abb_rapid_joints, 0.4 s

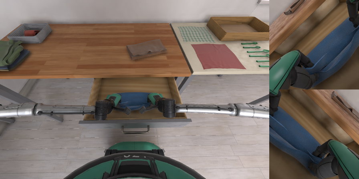R joints 62 52 -101 122 10 -62 85, 388 -98 707, -1 2 -100, 98 18 -1, 3, tips 18 41 123, 21 61 126, 5 59 126, -13 53 122, -27 53 109. L joints 65 50 -105 122 8 -63 90, 386 97 703, 1 -2 -100, -99 15 -1, 2, tips 15 -42 123, 16 -59 126, 3 -58 125, -12 -51 121, -28 -53 109. Torso joints 230. Base. Head 0 49. Camera 137 0 1268, 55 0 -84, 0 -100 0
T_ROB_R: MoveAbsJ [62.5,51.6,-100.7,122.1,10.0,-62.0,85.5], vmax, fine, tool0;
T_ROB_R: g_MoveTo 3.3;
T_ROB_R: Set_thumb [17.6,41.4,122.9];
T_ROB_R: Set_index [21.4,60.6,126.0];
T_ROB_R: Set_middle [4.7,58.7,125.6];
T_ROB_R: Set_ring [-12.5,53.1,122.0];
T_ROB_R: Set_little [-27.5,53.4,109.4];
T_ROB_L: MoveAbsJ [64.7,50.3,-104.5,121.9,7.8,-63.4,90.3], vmax, fine, tool0;
T_ROB_L: g_MoveTo 1.6;
T_ROB_L: Set_thumb [14.9,-41.7,122.8];
T_ROB_L: Set_index [16.4,-58.9,125.6];
T_ROB_L: Set_middle [3.4,-57.8,125.5];
T_ROB_L: Set_ring [-12.2,-51.0,121.3];
T_ROB_L: Set_little [-28.0,-53.1,109.3];
Set_torso [230.3];
Set_base [0.0,0.0,0.0];
Set_head [0.0,48.7];

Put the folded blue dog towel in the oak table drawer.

T_ROB_R: MoveAbsJ [62.0,51.6,-100.9,121.9,9.4,-61.9,85.8], vmax, fine, tool0;
T_ROB_R: g_MoveTo 0.0;
T_ROB_R: Set_thumb [18.9,69.0,108.6];
T_ROB_R: Set_index [19.9,39.3,117.1];
T_ROB_R: Set_middle [4.9,47.9,120.5];
T_ROB_R: Set_ring [-12.2,51.6,122.1];
T_ROB_L: MoveAbsJ [64.4,50.2,-104.5,121.6,8.0,-63.2,90.2], vmax, fine, tool0;
T_ROB_L: g_MoveTo 0.0;
T_ROB_L: Set_thumb [19.1,-69.6,108.4];
T_ROB_L: Set_index [19.4,-37.8,117.0];
T_ROB_L: Set_middle [4.7,-48.3,120.8];
T_ROB_L: Set_ring [-12.1,-50.9,121.3];
T_ROB_L: Set_little [-27.9,-53.1,109.3];
Set_base [-0.1,-0.1,0.0];
Set_head [-0.2,48.6];
